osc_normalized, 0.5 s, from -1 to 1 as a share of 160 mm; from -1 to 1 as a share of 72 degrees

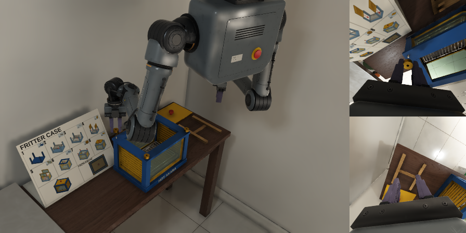R 309 -309 249, 0 0 -100, -77 64 0, 42. L 310 317 255, -15 7 -99, -41 -91 0, 24. Base. Camera -830 835 1195, 66 -49 -57, -55 -83 7

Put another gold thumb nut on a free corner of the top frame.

[0.000, 0.000, 0.000, 0.000, 0.000, 0.000, 0.11, -0.017, -0.001, -0.128, 0.000, 0.000, 0.000, 0.65, 0.000, 0.000, 0.000]
